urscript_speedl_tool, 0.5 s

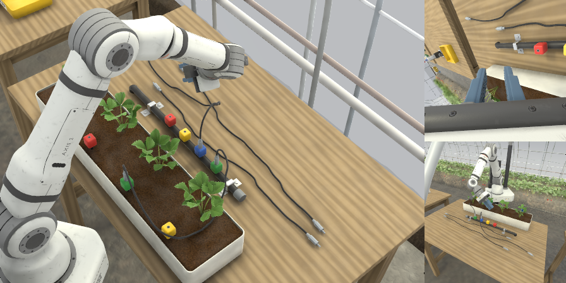R -57 1029 1094, -46 69 56, 25 71 -66, 25. Base. Camera 1252, 1 77 64, 100 -1 0

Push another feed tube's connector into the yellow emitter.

speedl(in_tool([0.017, -0.020, 0.133, 0.12, -0.01, 1.09]), a=5)
rq_move(197)
set_base([0.000, 0.000, 0.000])
